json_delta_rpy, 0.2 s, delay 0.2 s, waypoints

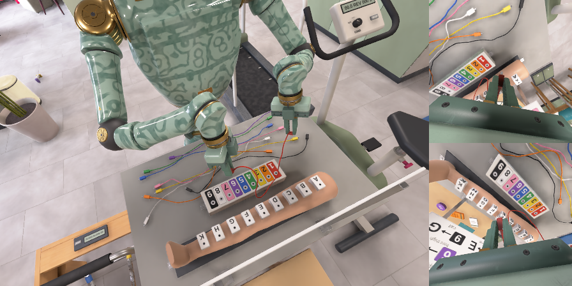R 482 -64 283, 31 9 -95, -78 59 -20, 11. L 428 200 245, 33 5 -94, 68 68 27, 11. Base. Camera 716 -163 825, -52 15 -84, 40 91 -9

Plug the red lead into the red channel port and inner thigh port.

{"right": {"position": {"x": 72.7, "y": 74.1, "z": 8.0}, "rotation": {"roll": 12.7, "pitch": -6.8, "yaw": -7.7}, "grip": 0.00}, "left": {"position": {"x": 39.2, "y": -49.0, "z": -30.2}, "rotation": {"roll": -12.3, "pitch": -7.4, "yaw": 10.2}, "grip": 0.00}, "base": {"forward": 0.3, "left": 0.2, "turn_left": 0.0}}
